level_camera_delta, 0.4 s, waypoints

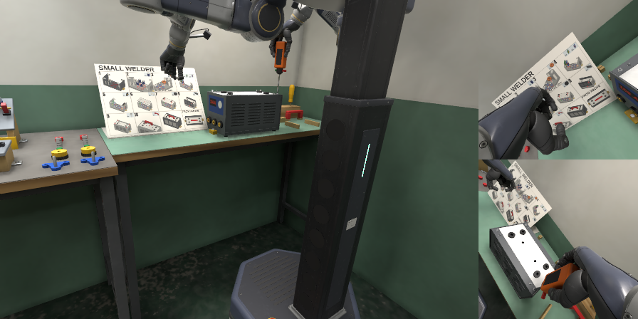R 173 -58 1217, 1 100 0, -83 1 55, 36, tips 13 21 124, 20 72 125, 4 72 125, -13 73 122, -28 69 109. L -240 67 1060, 0 100 0, 56 0 -83, 16, tips 17 -25 106, 17 -69 107, 7 -43 74, -10 -41 66, -21 -39 60. Base. Camera 1104, 2 34 94, 100 -5 0

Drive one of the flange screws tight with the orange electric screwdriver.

R501503500500501500485t505533489i500482495m500489497r501494499l500500500 L500500501500500500501t500500500i500500500m500500500r500500499l500500500
